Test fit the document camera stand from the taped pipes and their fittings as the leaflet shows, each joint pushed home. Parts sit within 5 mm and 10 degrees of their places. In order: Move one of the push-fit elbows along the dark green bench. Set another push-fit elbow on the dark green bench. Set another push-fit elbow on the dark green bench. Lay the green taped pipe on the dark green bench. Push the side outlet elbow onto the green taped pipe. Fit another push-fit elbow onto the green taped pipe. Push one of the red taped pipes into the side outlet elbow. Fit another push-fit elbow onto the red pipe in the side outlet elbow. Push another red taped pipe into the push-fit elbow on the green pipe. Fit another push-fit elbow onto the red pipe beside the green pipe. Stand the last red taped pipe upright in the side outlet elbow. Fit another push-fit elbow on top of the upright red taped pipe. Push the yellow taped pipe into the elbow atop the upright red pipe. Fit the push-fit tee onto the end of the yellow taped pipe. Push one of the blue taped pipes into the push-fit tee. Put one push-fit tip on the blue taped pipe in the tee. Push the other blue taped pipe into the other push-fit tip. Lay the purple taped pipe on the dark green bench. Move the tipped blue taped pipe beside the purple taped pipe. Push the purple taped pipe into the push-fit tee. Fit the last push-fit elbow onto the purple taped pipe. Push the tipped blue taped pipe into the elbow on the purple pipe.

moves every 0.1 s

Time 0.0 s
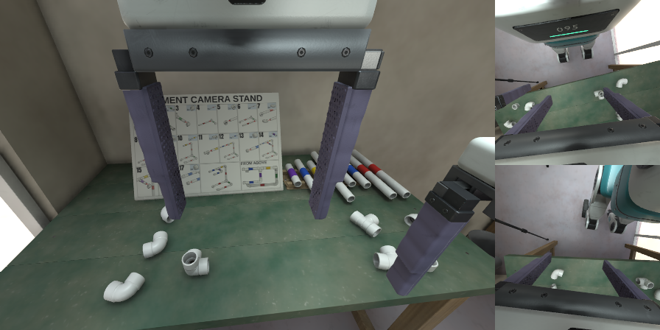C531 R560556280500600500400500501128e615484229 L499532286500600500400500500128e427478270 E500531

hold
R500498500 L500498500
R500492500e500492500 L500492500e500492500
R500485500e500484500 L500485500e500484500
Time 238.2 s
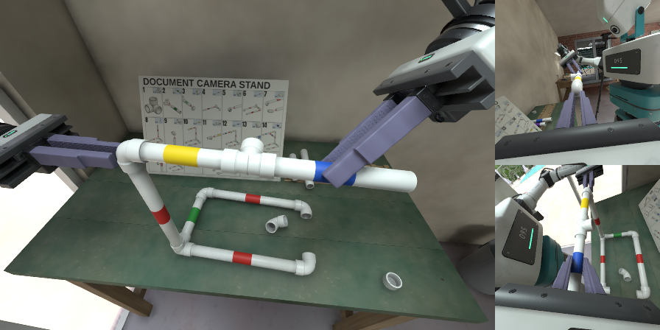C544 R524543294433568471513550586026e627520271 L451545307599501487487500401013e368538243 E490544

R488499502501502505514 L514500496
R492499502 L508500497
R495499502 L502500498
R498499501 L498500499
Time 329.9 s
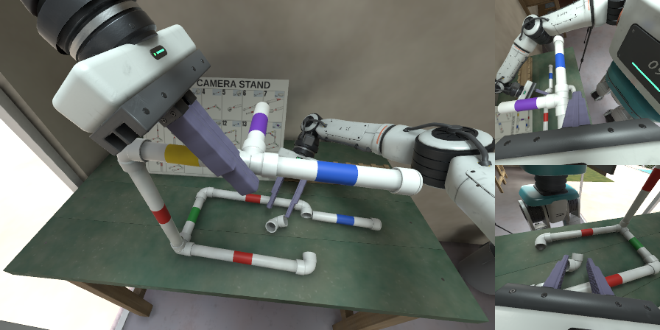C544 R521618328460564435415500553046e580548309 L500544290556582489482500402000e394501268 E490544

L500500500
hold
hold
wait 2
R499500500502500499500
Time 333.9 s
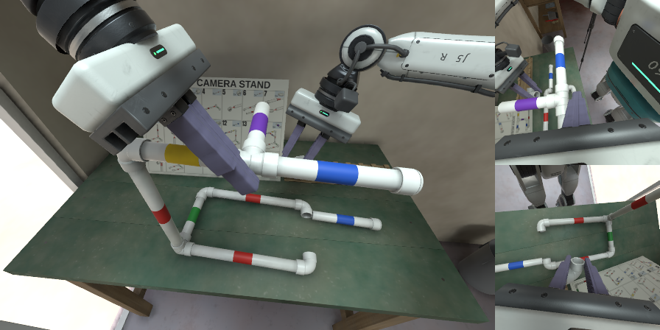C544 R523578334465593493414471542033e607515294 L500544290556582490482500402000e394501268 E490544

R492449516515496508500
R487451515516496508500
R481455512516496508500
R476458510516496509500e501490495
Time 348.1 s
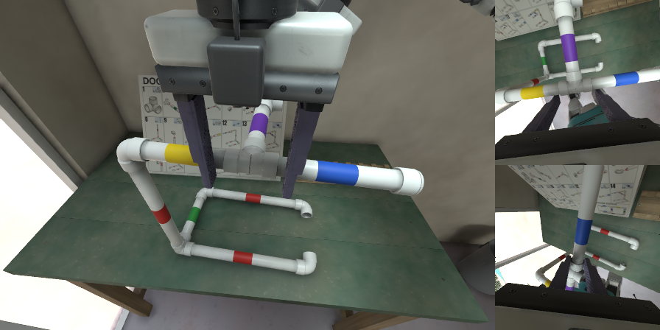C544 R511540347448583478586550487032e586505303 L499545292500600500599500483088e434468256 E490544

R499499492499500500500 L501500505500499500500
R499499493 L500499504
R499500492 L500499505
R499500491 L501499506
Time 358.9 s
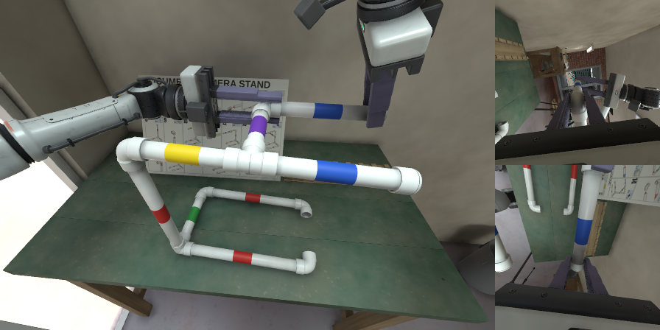C544 R556542330539590521515471595032e597485283 L515541336599499485499400500032e406538285 E490544

R490500502 L502500499
R490500502 L505500498
R491500501 L508499497
R490500501 L510499497
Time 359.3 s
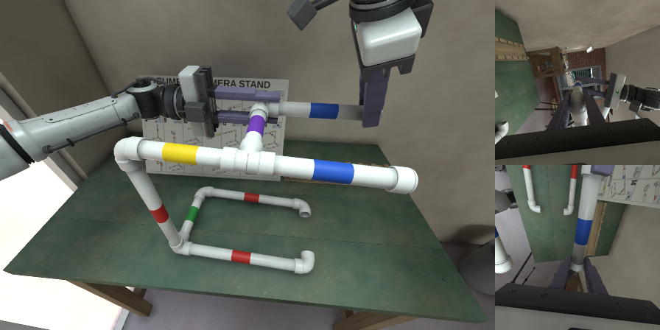C544 R554542330540589521515471595032e595485284 L515541337599499485499400500033e406538285 E490544

R489500501 L512499496
R487500502 L513499495
R486500502 L515499495
R486500502 L515498494
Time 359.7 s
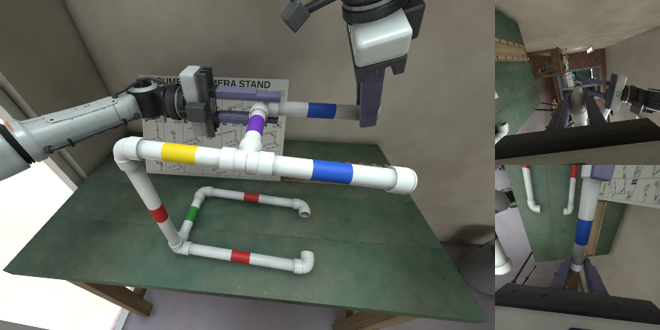C544 R553542330541589520516471595033e594485285 L515542337599499485499400500033e406538285 E490544

L516498494
R487500501
hold
hold
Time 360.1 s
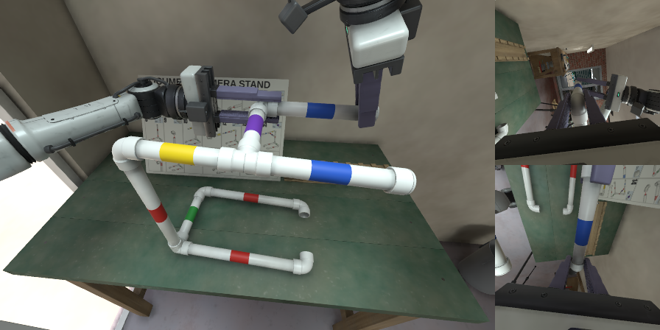C544 R553542330541589520516471594032e593484285 L515541337599499485499400500033e406538285 E490544

hold
hold
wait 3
R488499501
R486499501
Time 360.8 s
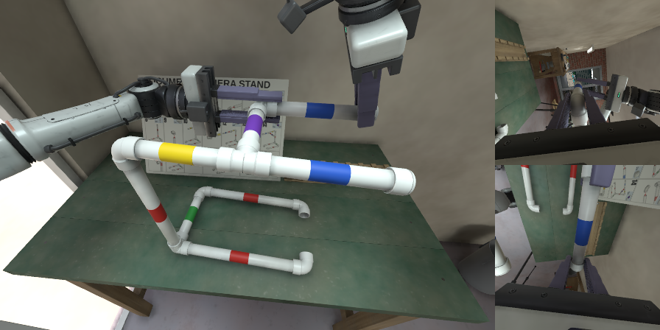C544 R552542330542589520516471595032e593484285 L516541337599499485499400500033e406538285 E490544

R485500502
R485500502
R486499502e495496499
R486499501
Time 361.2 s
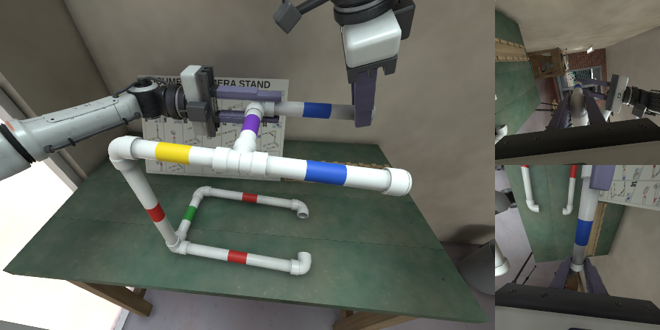C544 R551542331542589520516471595032e591484286 L515541337599499486499400500033e406538285 E490544

hold
hold
hold
hold
hold
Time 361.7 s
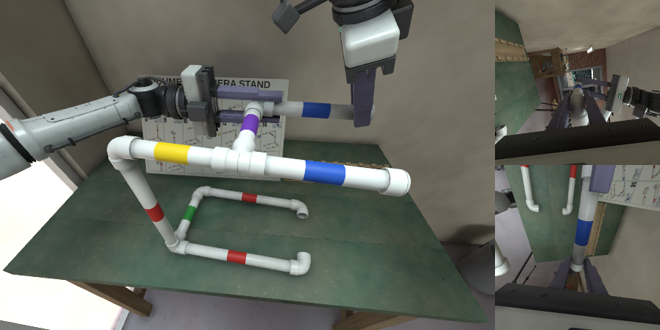C544 R551542331542589520516471595032e591483286 L516541337599499486499400500033e406538285 E490544

hold
R488500501
R487500501
R484500502
R482500502
R482499502
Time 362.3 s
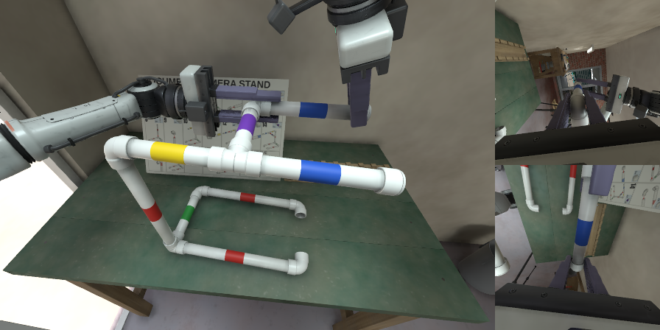C544 R549542331542588520516471595032e590483286 L515541337599499485499400500033e406538285 E490544

R483499502
hold
hold
hold
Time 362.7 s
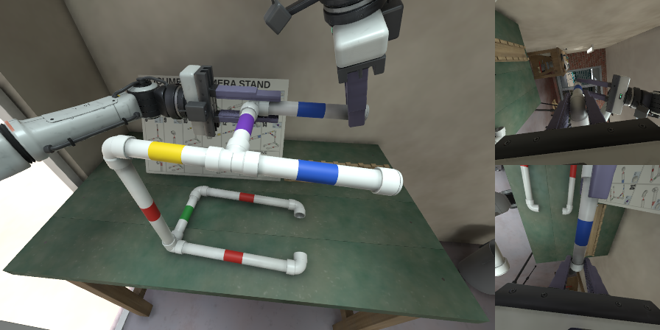C544 R549542331542588520516471595032e589483287 L515541337599499486499400500033e406538285 E490544

hold
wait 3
R486499501
R485499502
R482500502
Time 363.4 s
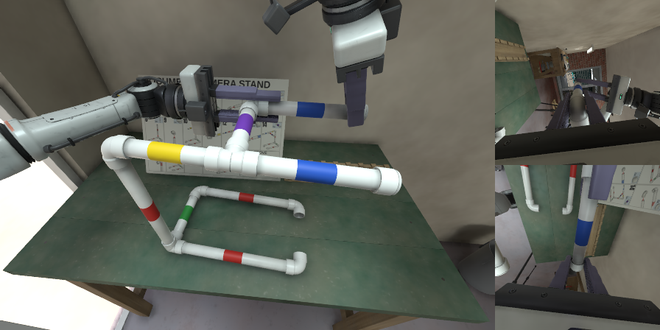C544 R548542331542588520515471595032e588483287 L515541337599499486499400500032e406538285 E490544

R480500502
R480499502
R481499502
R482499502
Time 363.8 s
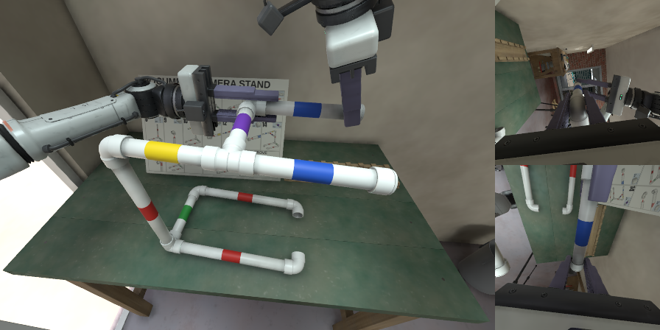C544 R547542331543588519516472595032e586483287 L514541337599499486499400500032e406538285 E490544

hold
hold
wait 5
R481499502
R480499502
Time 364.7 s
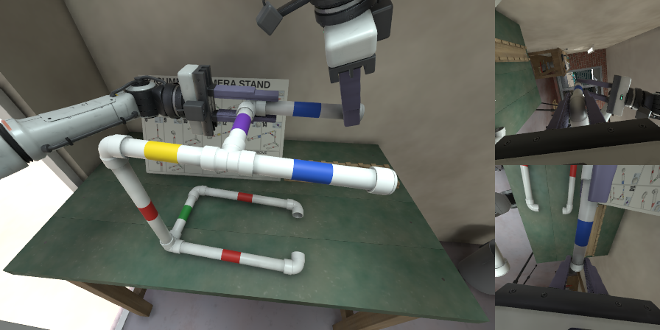C544 R547542332544588519516472595032e586482288 L514541338599499486500400500033e405538285 E490544

R478500502
R477500502
R476500503
R479500503
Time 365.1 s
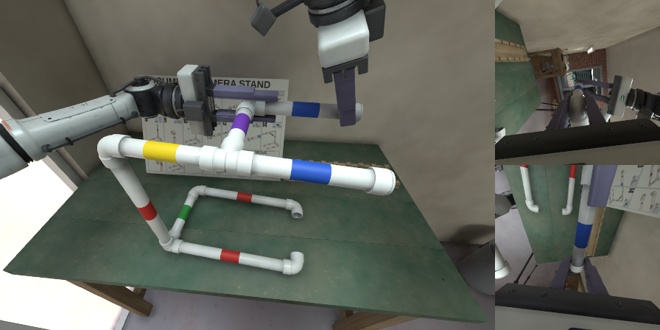C544 R545542332544588519516471594033e584482288 L514541338599499486499400500033e406538285 E490544

R479499502
R480499502
hold
hold
hold
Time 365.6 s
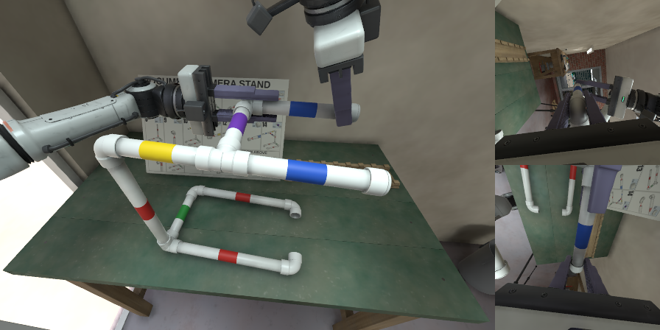C544 R544542332543588519516472595032e583482289 L514541338599499486499400500033e406538285 E490544

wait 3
R486499502 L517499491
R487499502 L515499492
R490499502 L510500494
R494499501 L506500495
R496499501 L503500496
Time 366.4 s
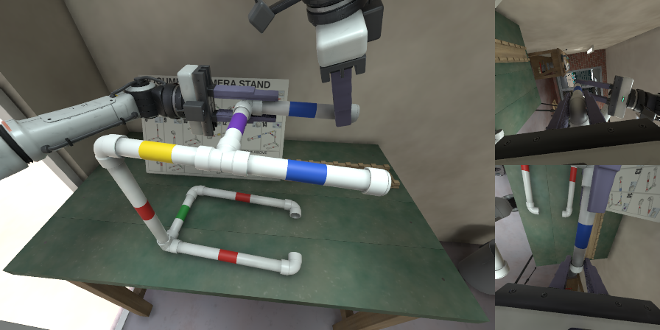C544 R543542332541589520515472595032e585482288 L514541338599499486499400500033e405538284 E490544

R498499501501498503522 L501500498
R499500501 L500500498
hold
hold
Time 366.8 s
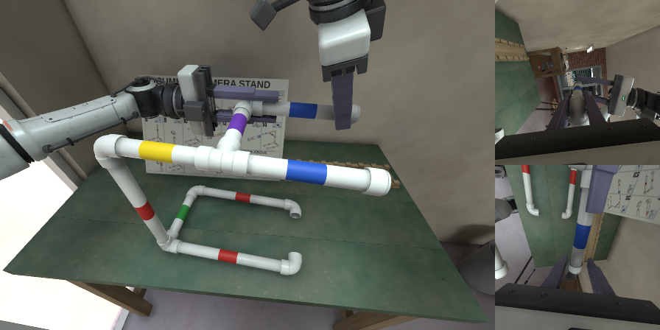C544 R543542332539590521515471595054e586483288 L514541337599499485499400500033e406538285 E490544

hold
hold
R500499500
R498495499e497494496
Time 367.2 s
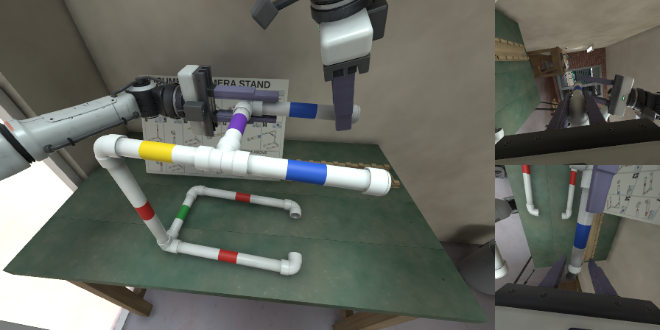C544 R543542332538590521515471595054e586483288 L514541337599499485499400500033e406538285 E490544

R496490498e493488492
R492481495e489485490
R488475493500501500500e486486491
R485476490500505501500
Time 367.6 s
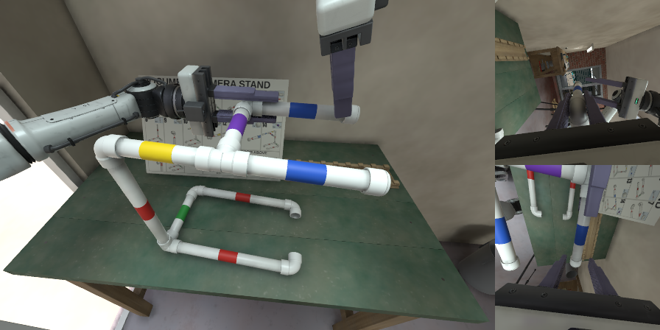C544 R539533330538590521516471594054e582477284 L514541337599499485499400500033e406538285 E490544

R483482487501510503534
R479489483501514504500
R475493480501516505500
R471495477502517506500
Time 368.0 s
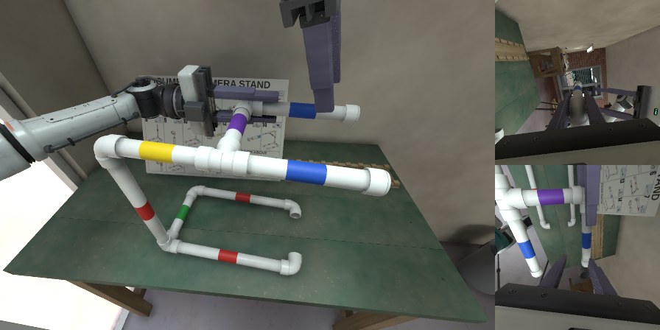C544 R529529322536592514538472588063e574473282 L514541337599499485499400500033e406538285 E490544

R469497474502517506500
R468497473501517505500e478490491
R467497474501517505500
R467497474501517506500
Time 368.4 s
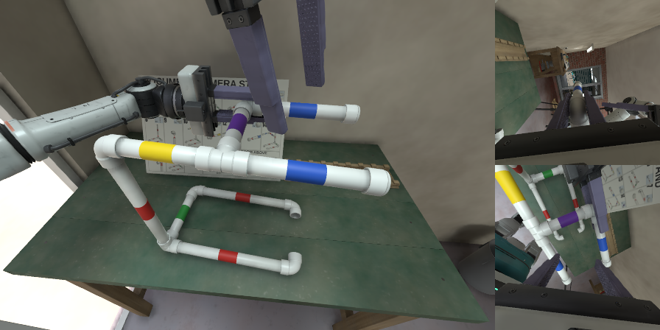C544 R514527310531595508562474574088e565469279 L514541337599499485499400500033e406538285 E490544

R468498474501517506500 L500500500
R469498476502517506500
R471499478502517506500
R475500480501517506500e487494489
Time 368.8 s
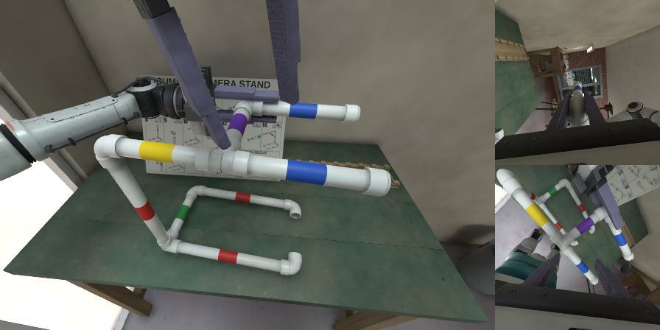C544 R501527299524597503581478554088e557467275 L514541337599499485499400500033e406538285 E490544

R479502483501517506500
R483504488501517506500
R487505491501517505500
R491506494501517505500
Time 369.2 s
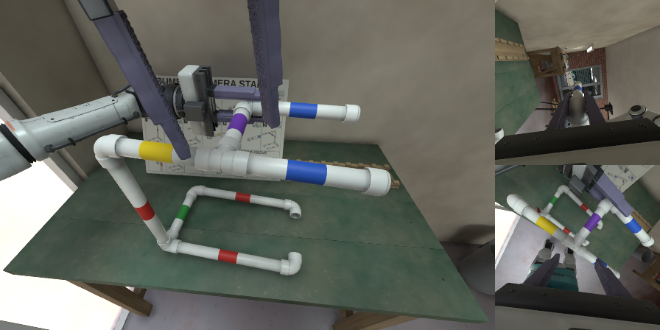C544 R494528294516599500594485530088e554465271 L514541337599499484499400500033e406538285 E490544

R494508496501517506500
R495508497502517506500e511500501
R495508497502517506500e510501504
R494508497501517505500e510502505
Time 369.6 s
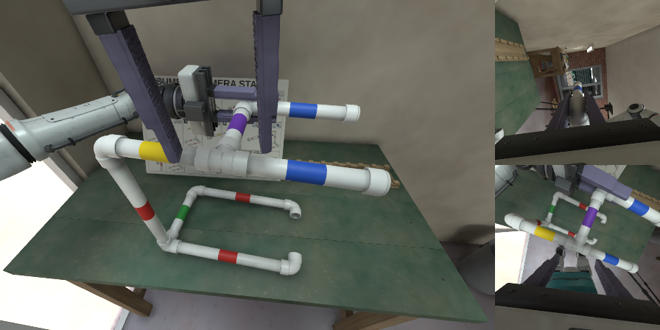C544 R491532293507600499600493503088e558465271 L514542337599499485499400500033e406538285 E490544

R495508497501516505500e510503505
R495511498501514505500e509502502
R496514498501511504500
R497519498501507502500
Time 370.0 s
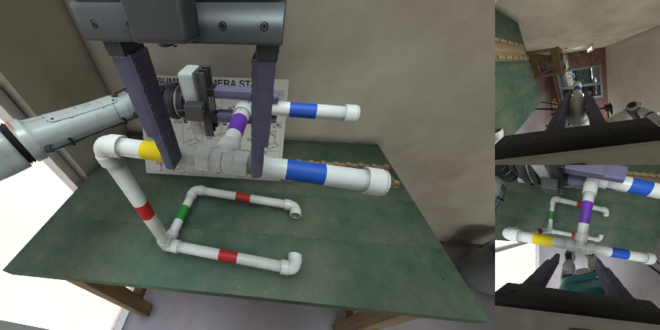C544 R489537292501600500599499484088e561465272 L514541337599499484499400500033e406538285 E490544

R499522499500504501500
R500519500500502501500
R500514500
R500508500
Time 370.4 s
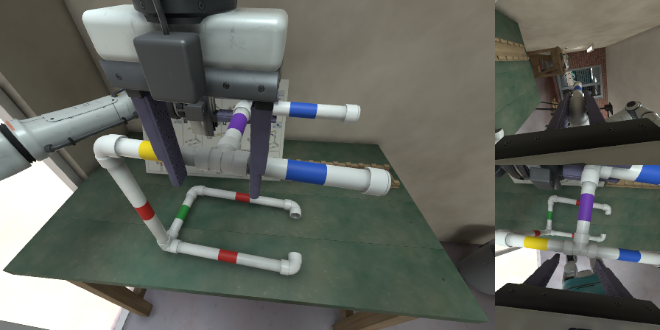C544 R489545292500600500598500481088e562466273 L514541337599499484499400500033e406538285 E490544

hold
hold
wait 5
R501500503
R501500506500500499500
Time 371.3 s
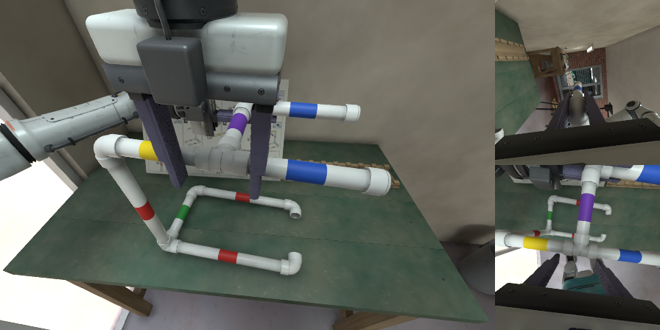C544 R490545292500600500598500481088e562466274 L514541337599499484499400500033e406538285 E490544

R501500506 L500500498
R500501504 L500500497
R500500502 L500500496
R500500503 L500500495
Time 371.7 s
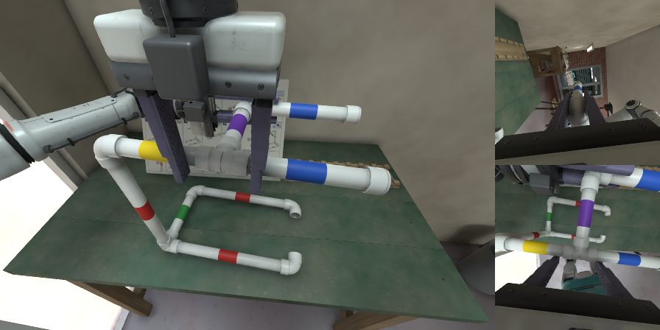C544 R490545294500600500598500481088e561466275 L514541336599499484499400500033e406538285 E490544

L500499494
R501500504 L500499493
R501500505 L500499493
R501500506 L501500492
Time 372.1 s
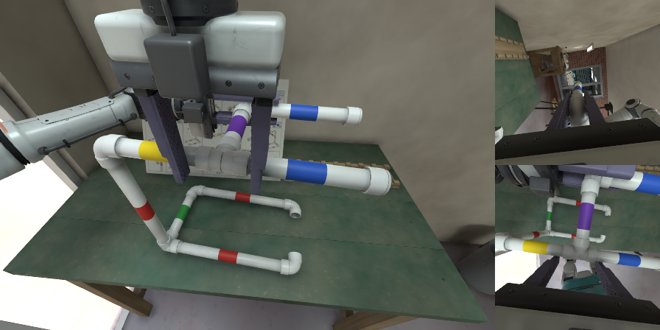C544 R490545294500600499598500482088e561467275 L514541335599499484499400500033e404538284 E490544

R501500507 L501500492
L501500491
hold
hold
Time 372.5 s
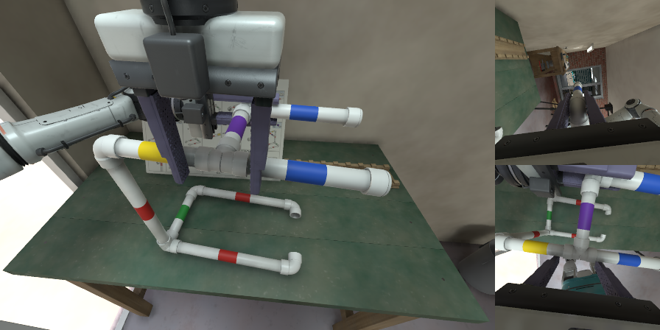C544 R490545293500600498598500481088e561467275 L514541335599499485499400500033e404538284 E490544

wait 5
L501500493
R501500507 L501500494
R501500506 L500500496
R500500503 L500500498
R500500500 L500500500
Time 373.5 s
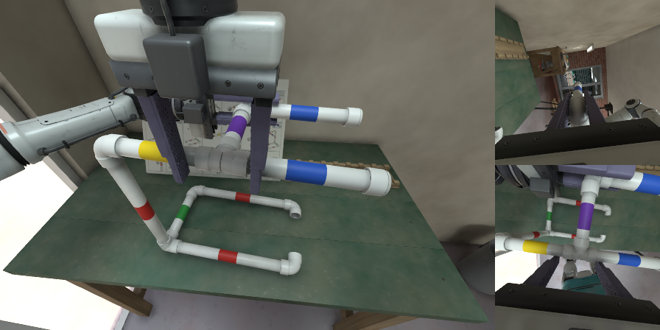C544 R490545294500600499598500481088e561467275 L514541335599499484499400500033e404538284 E490544

R499500496 L500500501
R499500494
R499498494
R499488495 L499500500500499500500
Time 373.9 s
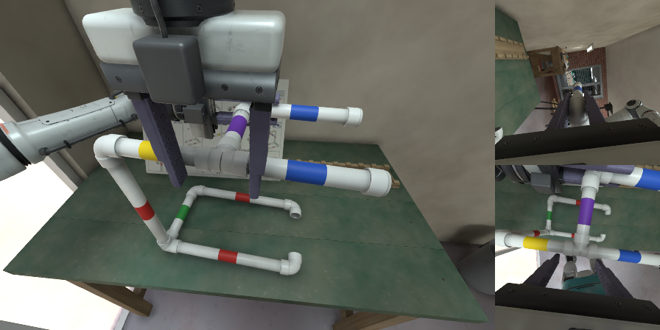C544 R489544291500600500598500481088e561466274 L514541335599499485499400500033e405538284 E490544

R500478497500499500500 L499500500500499500521
R508473500501496501500e514501501
R518473504503493502490e526503503
R531482510505489503500
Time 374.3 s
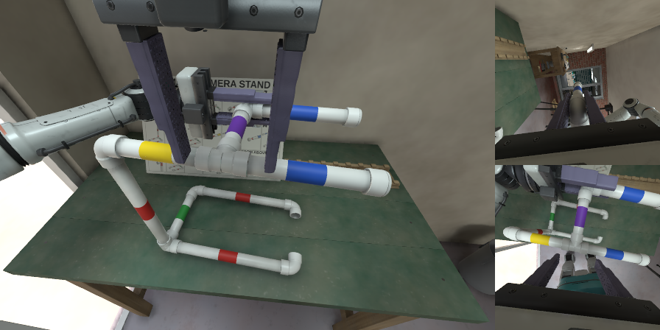C544 R495533292498600503599503489088e567466273 L514542335599499485499400500041e404538284 E490544

R540492514506485504500e551514505
R544496516506484505500e556523509
R544496517507484504500
R543495516507484504500
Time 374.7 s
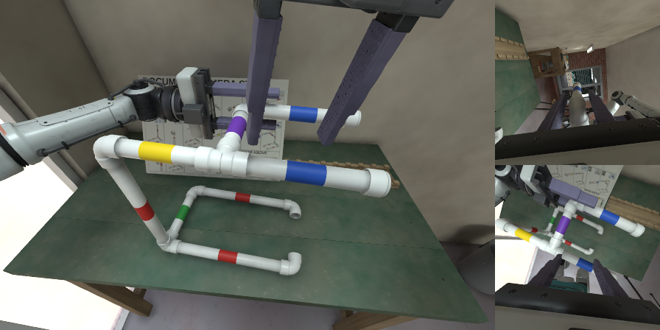C544 R514531299488599512598510514078e591475275 L514542335599499485499400500054e404538283 E490544

R543495515507484504500
R543497515507484504500
R543500515506484504500
R542504513506484504500
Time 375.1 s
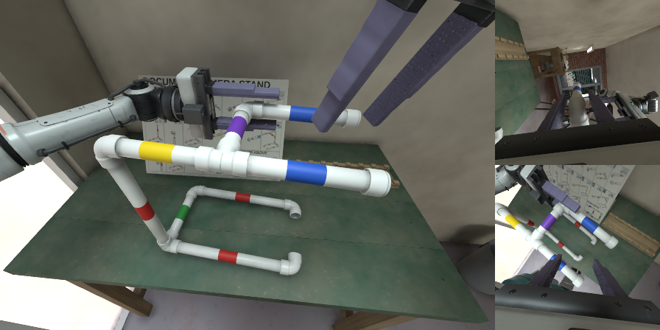C544 R533530306477596518591514540078e613490271 L514542335599499485499400500054e404539284 E490544

R541509511507484504500
R539517508507484504500
R538523506507484504500
R536529504507484504500
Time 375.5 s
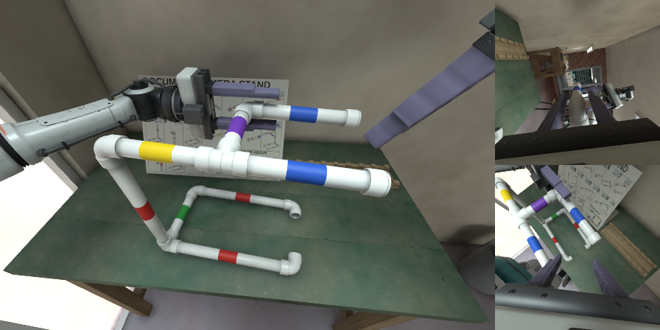C544 R549537309467592521579515560078e629512263 L514542335599499485499400500054e404539284 E490544

R532533503506485504500
R525537502506486503500
R517540502506486503500
R508542502505487503500
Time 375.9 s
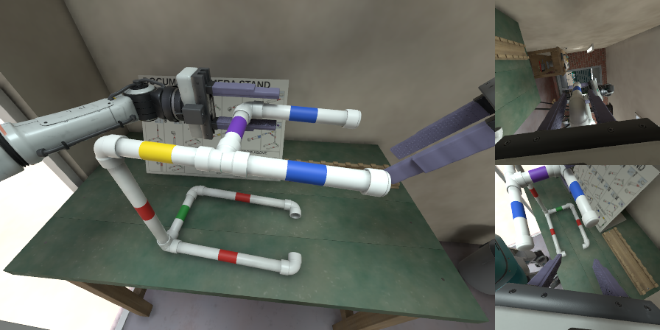C544 R560556310455587521560512579078e635533251 L514542335599499485499400500054e404539284 E490544

R500544503505488503500e501528482
R491546503505489503500
R484547504505490503500
R482548503504491502500
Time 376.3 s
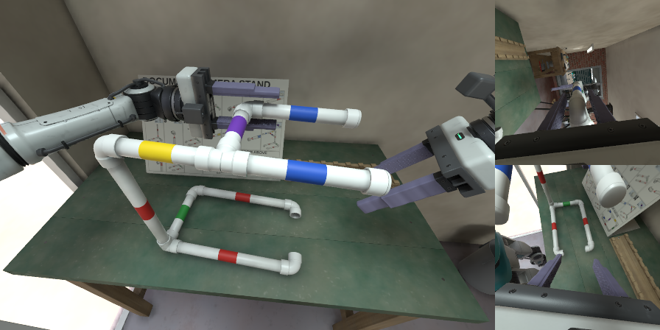C544 R556576312448583518546509589078e636542244 L514541335599499485499400500054e404538284 E490544

R481548503504491503500
R481548504504490503500
R481549504505490503500e500485512
R481549504505491503500e499483520
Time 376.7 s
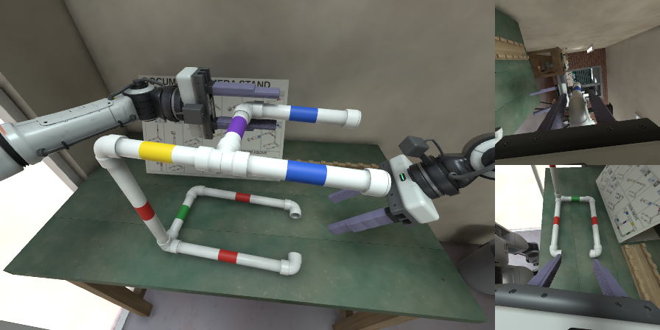C544 R547599313441580515531505595078e636539246 L514542335599499485499400500054e404539284 E490544

R481548503504491503500 L500500500
R480545504504492502500
R481541504503493502500
R484530503502496501500
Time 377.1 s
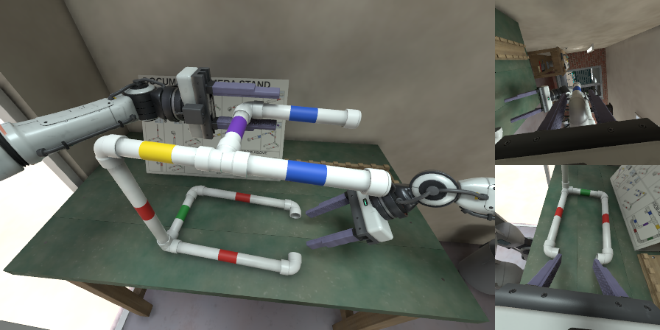C544 R539618314437577511519501598078e633534260 L514542335599499485499400500054e404538284 E490544

R487519503e493507518 Le501500500
R492510502501500500500
hold
hold
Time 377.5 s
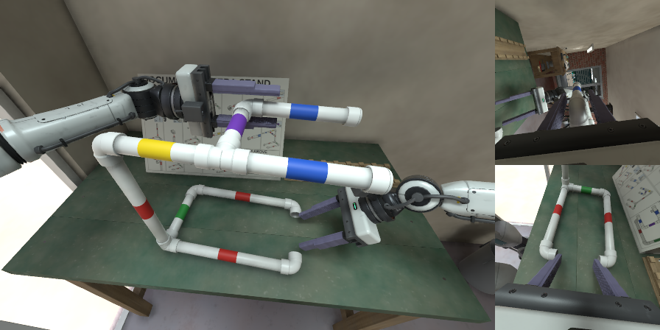C544 R536620315437577512519500598078e631535265 L514540335599499485499400500054e404537284 E490544

hold
hold
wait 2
R498502500 L496500501
R496505501 L491500501
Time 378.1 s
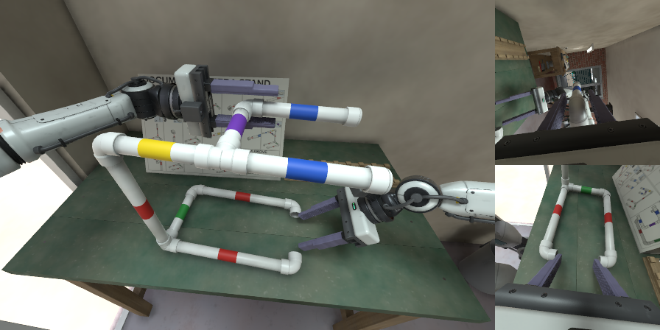C544 R535621315437577512519500598078e631535266 L513540335599499485499400500054e404537284 E490544

R493510502 L482500503
R490513502 L475501504e491497495
R491511502e493503513 L470501505e491496495
R493508501500500500510 L468500504
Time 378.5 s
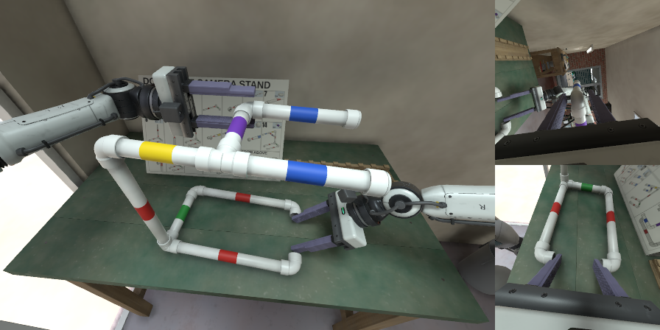C544 R532627316437577512519500598078e628536271 L501542337599499485499400500054e400538281 E490544

R497505500 L468501504
R499501501500500500514 L469500505
L476500504
R500500500500500500503 L484500502
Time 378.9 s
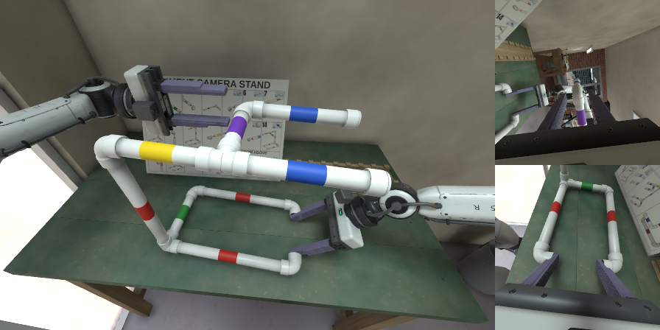C544 R531628316437577512519500598095e627537273 L489542339599499486499400500054e396538279 E490544

L492500501
R500500500500500500504
hold
hold
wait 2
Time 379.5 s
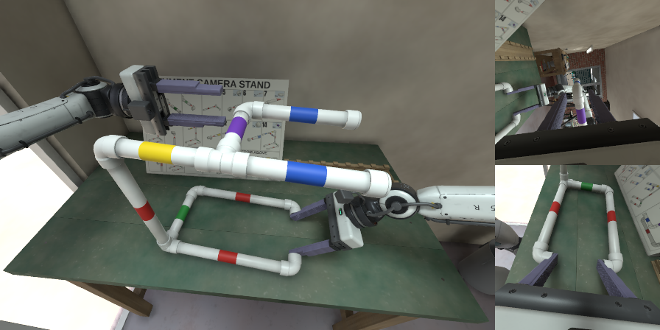C544 R531628316437577512519500598097e627537273 L488542339599499485499400500054e396538279 E490544

hold
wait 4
R500500499500500500489
hold
hold
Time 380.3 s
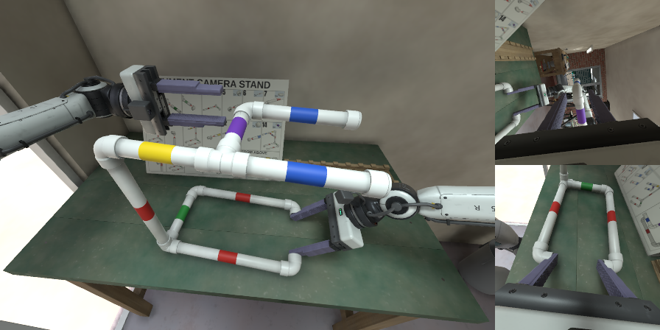C544 R531628316437577512519500598097e627537273 L488542339599499485499400500054e396538279 E490544

R500500500
hold
hold
hold
hold
